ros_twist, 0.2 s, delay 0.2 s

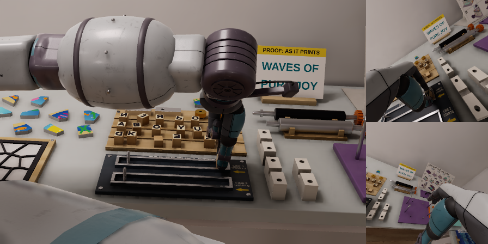R 774 -385 313, 0 0 -100, 100 0 0, 119, tips 21 -14 152, 30 130 154, 6 130 155. L 802 -63 38, 0 0 -100, -90 -43 0, 5, tips 21 -40 153, 24 -77 154, 9 -55 79. Camera 26 -273 502, 84 32 -45, 37 -93 5

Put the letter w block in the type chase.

right_twist: {linear: {x: 0.000, y: 0.000, z: 0.000}, angular: {x: 0.00, y: 0.00, z: 0.00}}
right_gripper: {position: 0.119}
right_thumb: {thumb_x: 0.000, thumb_y: 0.000, thumb_z: 0.000}
right_index: {index_x: 0.000, index_y: 0.000, index_z: 0.000}
right_middle: {middle_x: 0.000, middle_y: 0.000, middle_z: 0.000}
left_twist: {linear: {x: 0.000, y: 0.000, z: 0.000}, angular: {x: 0.00, y: 0.00, z: 0.00}}
left_gripper: {position: 0.000}
left_thumb: {thumb_x: 0.007, thumb_y: 0.001, thumb_z: -0.003}
left_index: {index_x: 0.000, index_y: 0.000, index_z: 0.000}
left_middle: {middle_x: 0.000, middle_y: -0.005, middle_z: 0.001}
